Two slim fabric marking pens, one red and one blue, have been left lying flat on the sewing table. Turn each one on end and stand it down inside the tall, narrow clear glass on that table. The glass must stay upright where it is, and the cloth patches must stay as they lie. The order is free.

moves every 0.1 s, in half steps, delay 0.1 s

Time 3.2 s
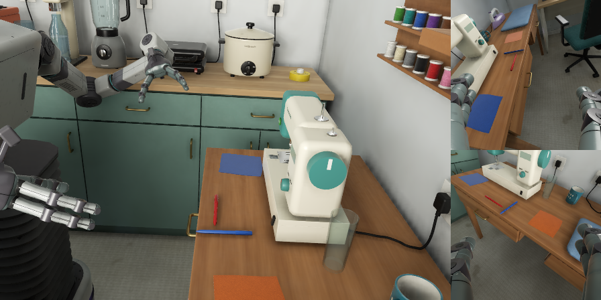C526 R444585374575550544559481421126t500425646i512574647m488574647e307573350 L455593542526545415407534489126t500575645i512426647m488426647e367621616

R498496501 L498498501
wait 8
R499498504
R509496518495498503500t500506500i500494500m500494500
R522494538488496509500t500512500i500489500m500489500
R538490560479492516500t500511500i500489500m500489500
R549490578473488517500t500509499i500490499m500490499 L499498502
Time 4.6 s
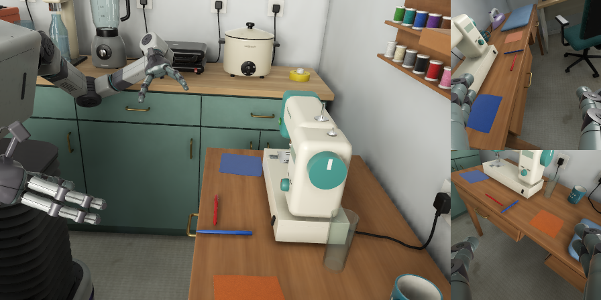C526 R446585378573554543561480423119t500432646i512567647m488567647e311570348 L455592542526545415407534489126t500575645i512426647m488426647e367621616

R554492587472484518500t500507500i500489500m500489500
R552496590471482516500t500506500i500489500m500489500
R550498590472480513500t500506500i500488500m500488500
R548502591474478513500t500506499i500489497m500489497
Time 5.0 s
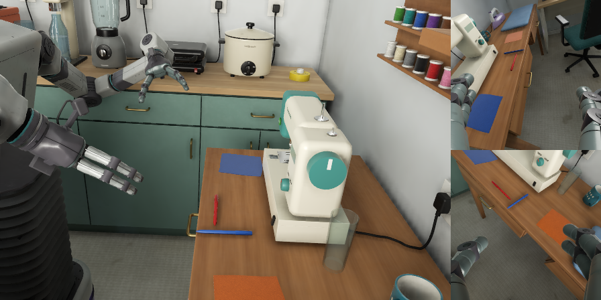C526 R457585395560570538571474435094t500442646i512553647m488553647e336564340 L455593542526545415407534489126t500575645i512426647m488426647e367620617

R548504589474476511500t500507500i500489493m500489493
R548508591475472509500t500508500i500487486m500487486
R546512587477472506500t500509498i500488487m500488487e629496528
R542514590476470504500t500509493i500489491m500489491e627486541
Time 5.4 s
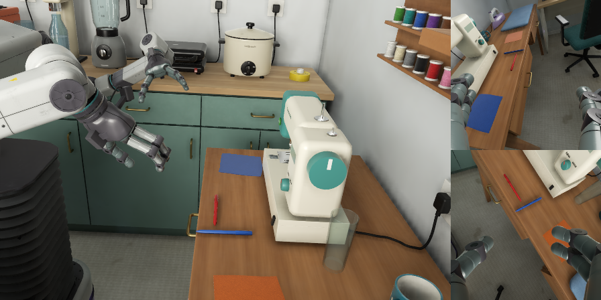C526 R468587413548581533583470454070t500450646i512537639m488537639e366564341 L455593543526545415407534489126t500575645i512426647m488426647e367621617

R542514588476470504500t500509490i500490496m500490496
R542518588477470506500t500511487i500494499m500494499
R544524588477470506500t500511490i500495500m500495500
R544524588479470506500t500509494i500495500m500495500
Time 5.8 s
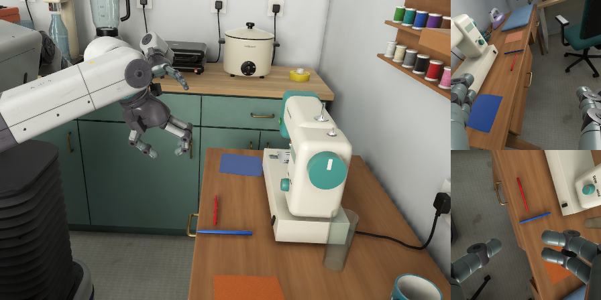C526 R477591431537588528592468478044t500464635i512525630m488525630e390562350 L455592543526545415407534489126t500575645i512426647m488426647e367620617

R544524588479472506500t500506498i500495500m500495500
R544526588477472506500t500505500
R543530586475472509500t500506500
R540532583477472508500t500503500
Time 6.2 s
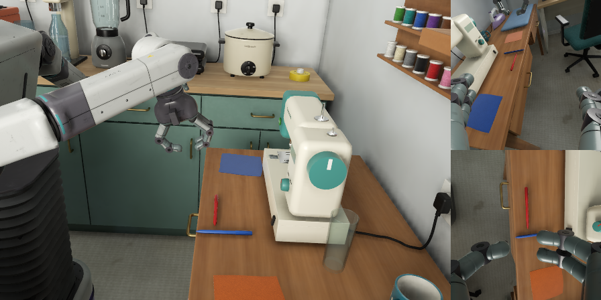C526 R486597450527594520596472503029t500473629i512520630m488520630e411560367 L455593543526545415407534489126t500575645i512426647m488426647e367620617

R540534583478472510500t500506498i500496499m500496499
R539534579478472510500t500503500i500499500m500499500
R535534571480474509500t500503499i500498499m500498499
R528530559481478507500t500501501i500502501m500502501
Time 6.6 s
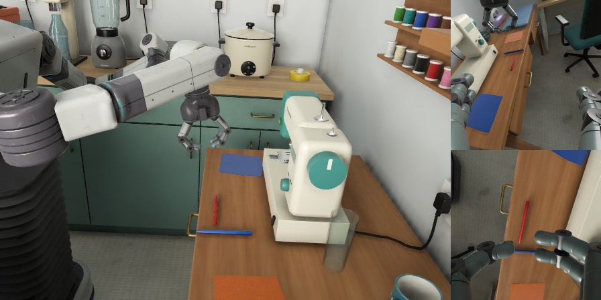C526 R495605467516598509595482527021t500479629i512517630m488517630e426559390 L455593543526545415407534489126t500575645i512426647m488426647e367620617

R519522541487486505500
R510510524493492504500
R504504507496496501500
hold
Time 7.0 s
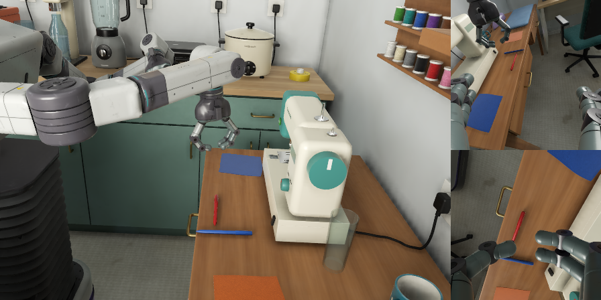C526 R500610476511599500591490539021t500480629i512519631m488519631e431559406 L455593543526545415407534489126t500575645i512426647m488426647e367620617

hold
R498496499502500499500
R498498499 L498498499
R499510498e505510505 L499508498e505506503
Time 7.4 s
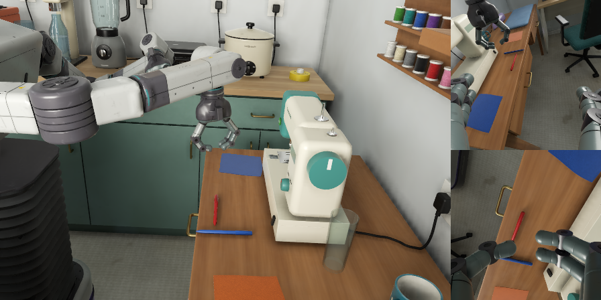C526 R500610477511599500591490540022t500480629i512519631m488519631e431559406 L455593543526545415407534489126t500575645i512426647m488426647e367620617

R499528498e511530503 L501524498e504518509
R501546498501500502500e518554497 L501542498501500502500e505534511
R501556498e521566494 L501554498e505546511
R501554498e523566492 L499552498e506550509
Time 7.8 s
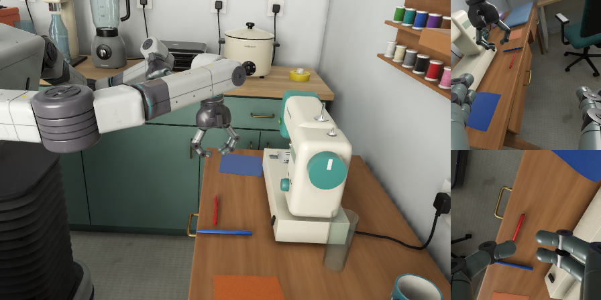C526 R500617477510599500591491540022t500480629i512519631m488519631e433565406 L455598543526546415406534489126t500575645i512426647m488426647e367624618

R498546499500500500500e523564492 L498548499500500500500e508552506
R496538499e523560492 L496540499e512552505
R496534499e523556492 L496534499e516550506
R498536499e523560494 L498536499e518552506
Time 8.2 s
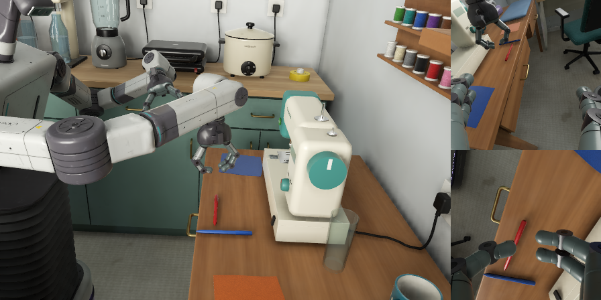C526 R501628477509600500591491540022t500480629i512519631m488519631e438578402 L456610543526546415406533489126t500575645i512426647m488426647e367635619

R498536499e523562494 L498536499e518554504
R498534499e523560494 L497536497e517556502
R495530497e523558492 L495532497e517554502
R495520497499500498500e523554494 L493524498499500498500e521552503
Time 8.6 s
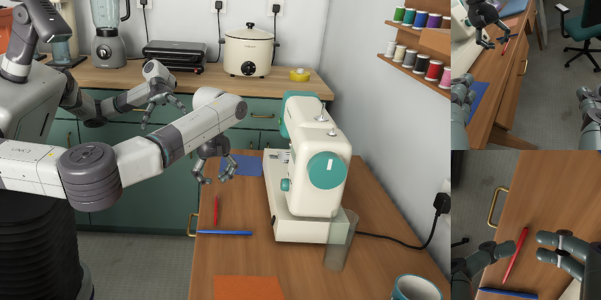C526 R501637477509600500591491540022t500480629i512519631m488519631e442590400 L456618543526546415406533489126t500575645i512426647m488426647e370646620

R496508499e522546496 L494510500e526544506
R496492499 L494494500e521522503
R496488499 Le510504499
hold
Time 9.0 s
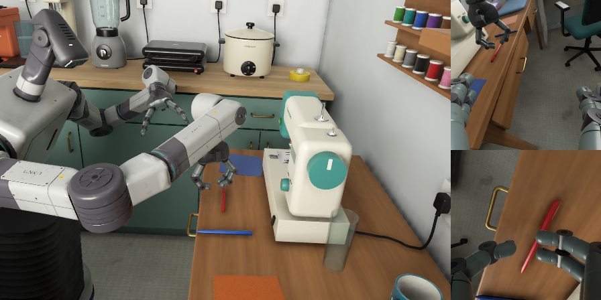C526 R501640477510599500591491540022t500480629i512519631m488519631e446599398 L456622543526546415406534489126t500575645i512426647m488426647e374655621

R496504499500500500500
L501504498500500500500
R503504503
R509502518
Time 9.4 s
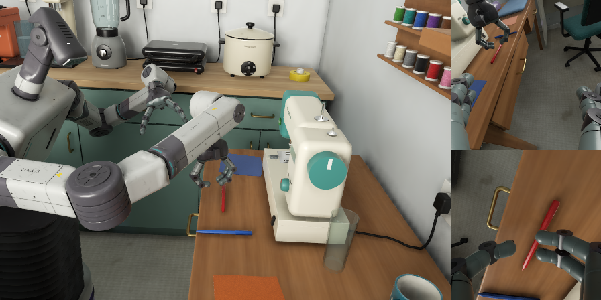C526 R500639477511599500591490540022t500480629i512519631m488519631e445598398 L455621543526545415407534489126t500575645i512426647m488426647e373655621

R514506538
R521512557 L496498501
R523518558502498499500
R519520541
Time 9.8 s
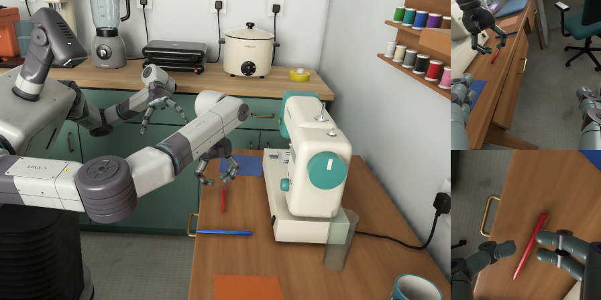C526 R503640484510599499591491540022t500480629i512519631m488519631e448598406 L455621543527545415407534489126t500575645i512426647m488426647e374655621

R509516518
R502506506
hold
L498498499
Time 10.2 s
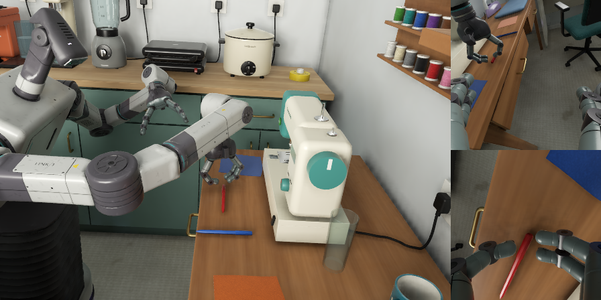C526 R506644490510599500591490541022t500480629i512519631m488519631e449599412 L455621543527545415407534489126t500575645i512426647m488426647e374655621

R498498499500500500500
R499500498
R501504498
R501506498500502500500
R501508498
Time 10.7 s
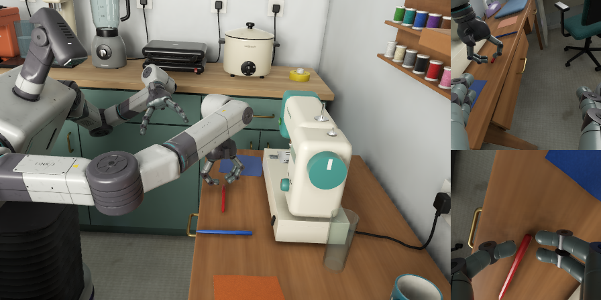C526 R507645490510599500591490541022t500480629i512519631m488519631e449599412 L455621543527545415407534489126t500575645i512426647m488426647e373655621

R501508498
R501508498
R499508498
R498508499
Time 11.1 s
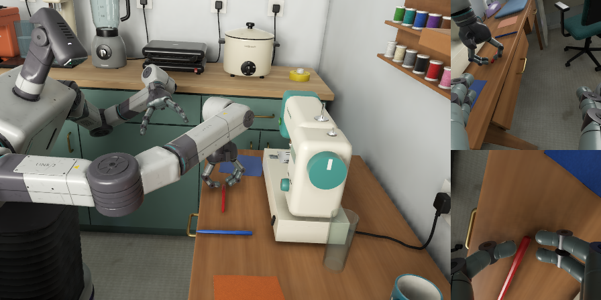C526 R507647490510599500591491540022t500480629i512519631m488519631e449600412 L455621543527545415407534489126t500575645i512426647m488426647e373655621

R498508499
R498508499
R498508499
R498496499
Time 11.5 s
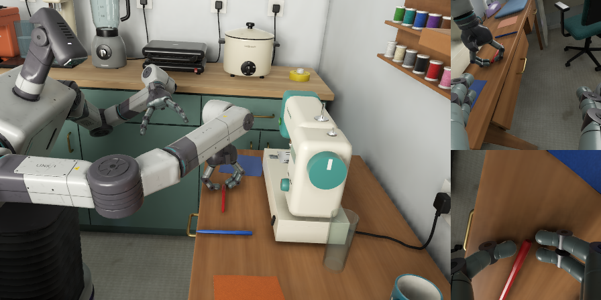C526 R507649490510599500591491540021t500481629i512519631m488519631e449601412 L455621543527545415407534489126t500575645i512426647m488426647e373655621

Rt500499501
hold
hold
hold
hold
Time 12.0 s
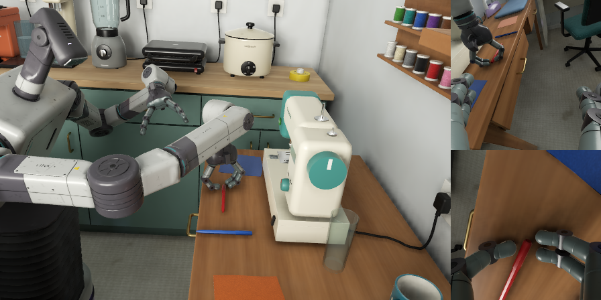C526 R507648490510599500591491540022t500480630i512519631m488519631e449601412 L455621543527545415407534489126t500575645i512426647m488426647e373655621

Rt500501500i500498500m500498500
R498498499t500505500i500495500m500495500
Ri500495500m500495500
R498500499t500504500i500494500m500494500
Rt500503500i500494500m500494500
Rt500503500i500494499m500494499
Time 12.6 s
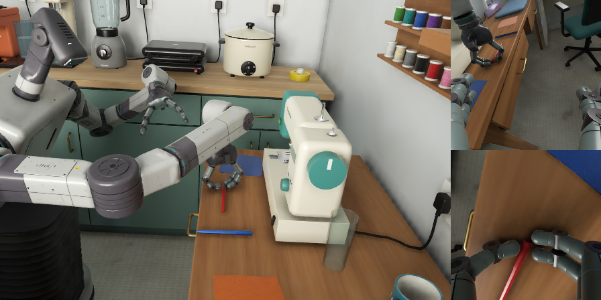C526 R507649490510599500591491540012t500485629i512514631m488514631e449601412 L455621543527545415407534489126t500575645i512426647m488426647e373655621

Rt500503500i500494499m500494499
Rt500503500i500495500m500495500
Rt500501500i500496500m500498500
Rt500500499i500500499m500499499
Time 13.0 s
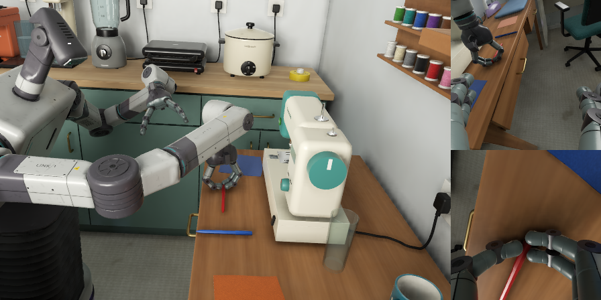C526 R507649490510599500591491540003t500488629i512507630m488508631e449601412 L455621543527545415407534489126t500575645i512426647m488426647e373655621

Rt500502498i500500498m500498498
Ri500500499
Rt500503499i500499500m500497499
hold
Rt500504499i500498500m500496499
Ri500498499m500495497
Rt500505498i500497499m500494497
R499494498
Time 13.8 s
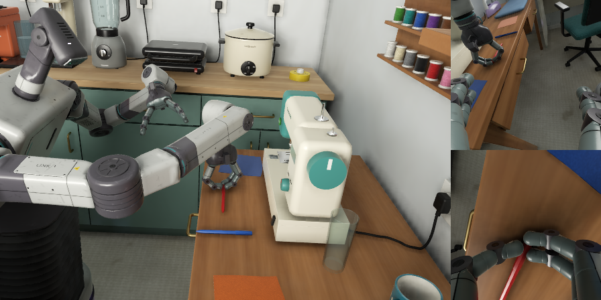C526 R507649490510599500591491540001t500489629i512505630m488508631e449601412 L455621543527545415407534489126t500575645i512426647m488426647e373655621

R499484496501502498500
R498468492503504497500i500499500
R498444484509508496500t500503498m500495497
R501426473514512492500i500501500
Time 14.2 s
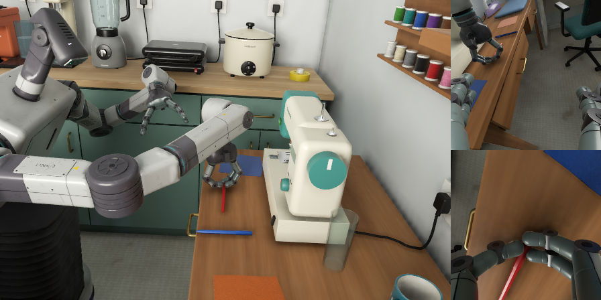C526 R507646490511599501591489539000t500489629i512504630m488508631e449600411 L455621543527545415407534489126t500575645i512426647m488426647e374655621

R504414460518514491500
R507410449522516490500
R509412440524518490500
R510414435524520490500
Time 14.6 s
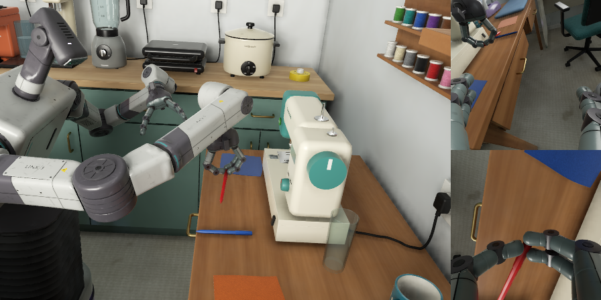C526 R509630483518598512594480528001t500489629i512505630m488508631e446596401 L455621543527545415407534489126t500575645i512426647m488426647e373655621

R511418433524520490500
R513422430526518489500
R516424428526518489500
R518428427524518490500t500504498i500499501m500494497
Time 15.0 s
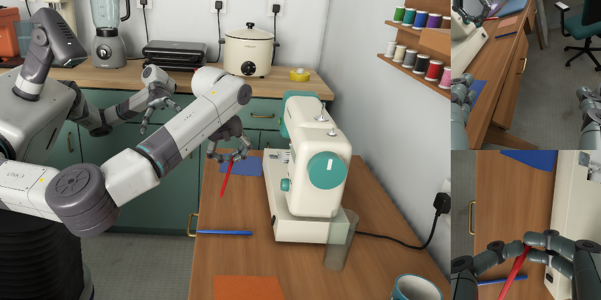C526 R512613470528592526594469510001t500489629i512505630m488508631e441594387 L455621543527545415407534489126t500575645i512426647m488426647e373655621

R520426425526520489500
R520428425527520491500i500499500
R522432424527520491500m500494496
R526434425524518490500
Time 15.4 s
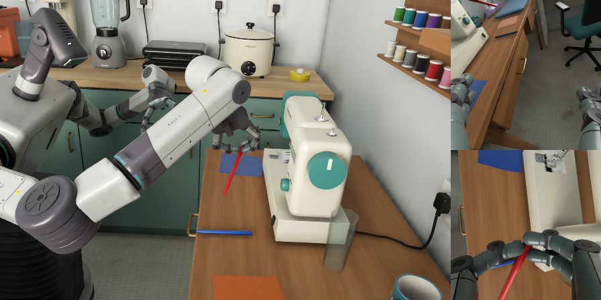C526 R517598455538584538592462491000t500489629i512505631m488508631e434594376 L455621543527545415407534489126t500575645i512426647m488426647e373655621

R530436426524518490500
R532436425526518489500
R536440424526520489500
R541444427526520489500
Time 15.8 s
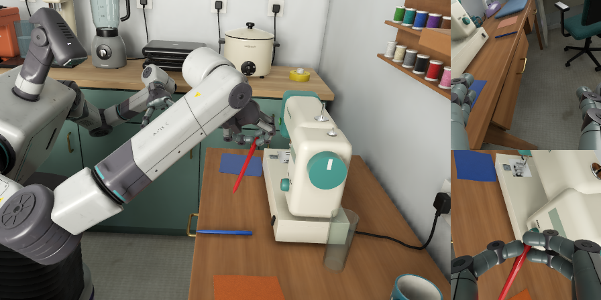C526 R524585440549573547587460471000t500489629i512505630m488508631e430595370 L455621543527545415407534489126t500575645i512426647m488426647e373655621

R546448430526518487500
R551454433526518487500
R557462433527518485500
R561470441527518483500t500504497m500493496
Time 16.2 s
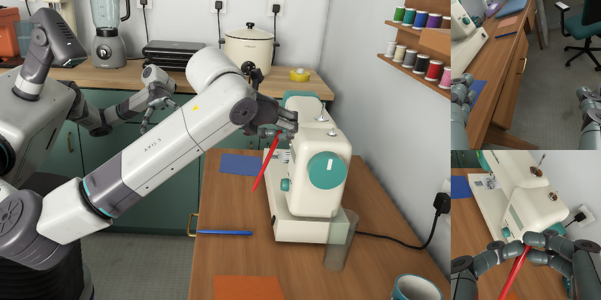C526 R534574425561560552579461453000t500489629i512505630m488508631e428595368 L455621543527545415407534489126t500575645i512426647m488426647e373655621

R564482446526520481500t500505497
R566486452526520481500
R567496458525518479500
R568500461525518477500
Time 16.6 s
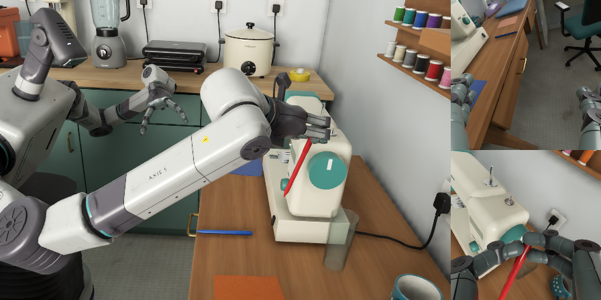C526 R548570414574542553567463436000t500489629i512505630m488508631e429599369 L455621543527545415407534489126t500575645i512426647m488426647e373655621

R570508467525518477500m500493495
R567510472524518475500
R568516476524518475500
R559516480519516478500
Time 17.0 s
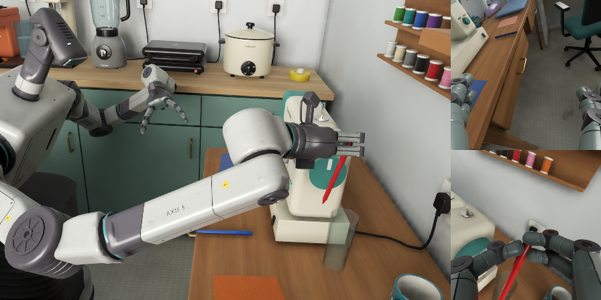C526 R564570407585519549552467422000t500489629i512505630m488508631e433606373 L455621543527545415407534489126t500575645i512426647m488426647e373655621

R543514489514512484500
R525506493510508489500
R509500496
hold
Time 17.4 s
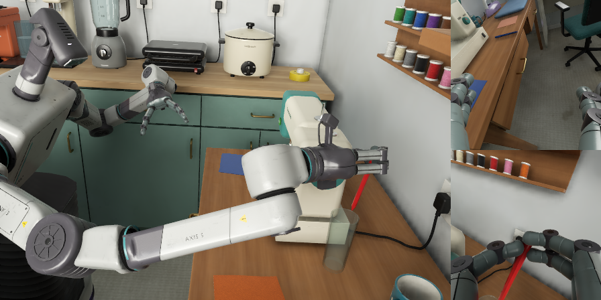C526 R574574404590504543542471414000t500489629i512505630m488508631e436612379 L455621543527545415407534489126t500575645i512426647m488426647e373655621

hold
hold
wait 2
R494494502i500500501
R492492502
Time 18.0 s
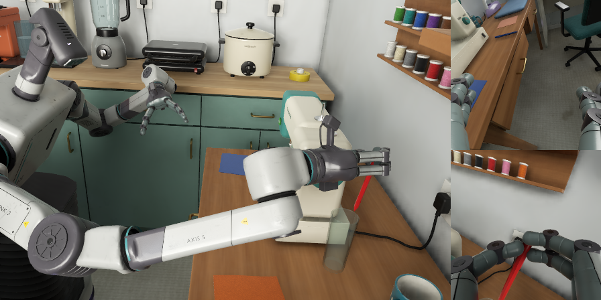C526 R575574404591504542541471414000t500489629i512505630m488508631e436612379 L455621543527545415407534489126t500575645i512426647m488426647e373655621

hold
hold
hold
R496504501
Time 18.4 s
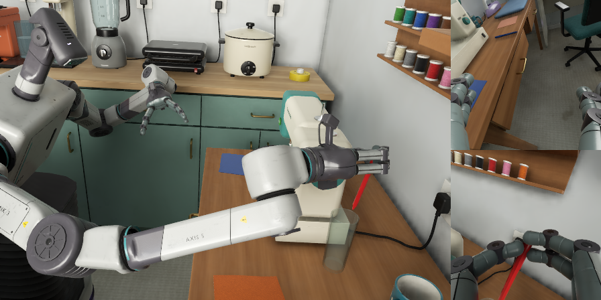C526 R574573404591504542541471414000t500489629i512505631m488508631e436612379 L455621543527545415407534489126t500575645i512426647m488426647e373655621

R495512503502500501500
R493528504
R493540506
R494556508
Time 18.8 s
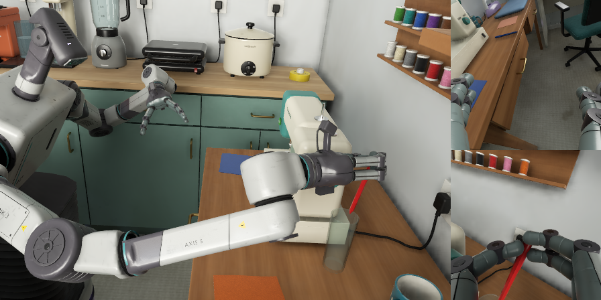C526 R574578404591504542542472413000t500489629i512505631m488508631e435614378 L455621543527545415407534489126t500575645i512426647m488426647e373655621

R492560510
R492562510
R493568512
R497576521
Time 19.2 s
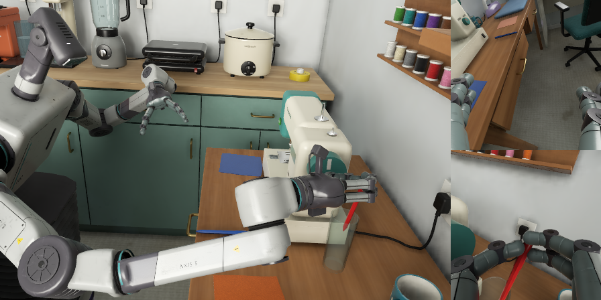C526 R572589404591504542542473413000t500490630i512505631m488509631e432622376 L455621542527545415407535489126t500575645i512426647m488426647e374655621

R501570529
R498552525
R495536512
R492524500
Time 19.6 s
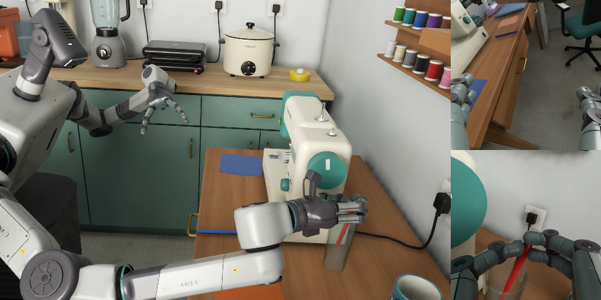C526 R573604409590504543542472414000t500490629i512505631m488508631e430630377 L455621543527545415407534489126t500575645i512426647m488426647e373655621

R495516497t500503497m500494496 L497496497
Rt500501499m500498499
Rt500499500i500501500m500501500
R496496501t500499500i500502500m500502500 L498498501
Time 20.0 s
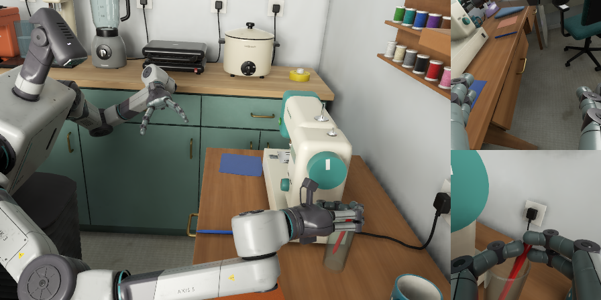C526 R572607408591504542541472413001t500489629i512505631m488508631e429633377 L455621543526545415407534489126t500575645i512426647m488426647e374655621

R496496501t500498500i500503500m500502500
Rt500497500i500503500m500503500
Rt500493500i500510500m500507500
Rt500492500i500512500m500508500
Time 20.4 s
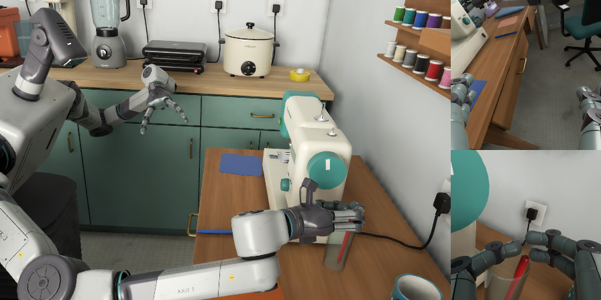C526 R572607408591504542541472413006t500486629i512508631m488511631e429633377 L455621543527545415407534489126t500575645i512426647m488426647e373655621

Rt500495500
Ri500505499
hold
hold
hold
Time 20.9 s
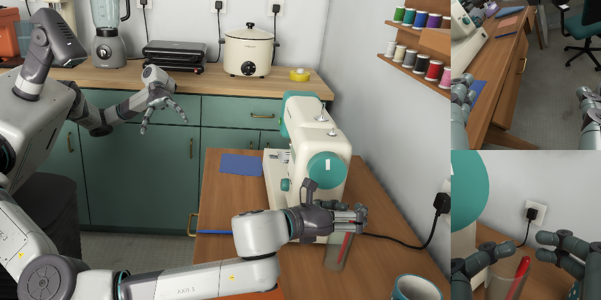C526 R572607409591504542542472413022t500480629i512519630m488518631e429633377 L455621543527545415407534489126t500575645i512426647m488426647e373655621

hold
R494478493505500505500
R494460485513500509500
R494448477519502516500
R493454475523504523500
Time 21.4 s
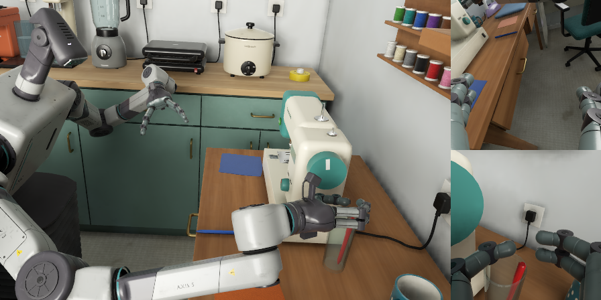C526 R572602407590505542543479412022t500480629i512519630m488518631e429630376 L455621543527545415407534489126t500575645i512426647m488426647e373655621

R495458472525508526500
R494466479528512528500
R497480480526514528500
R497488480525516526500
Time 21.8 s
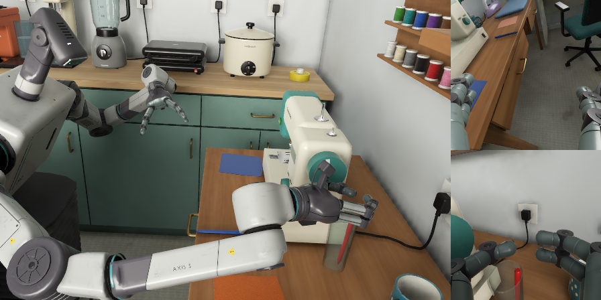C526 R571596401591516539539503408021t500480629i512519630m488518631e430620372 L455621543527545415407534489126t500575645i512426647m488426647e373655621

R495492483525516526500
R494494483524516527500
R494496485524518527500
R493498489523518525500
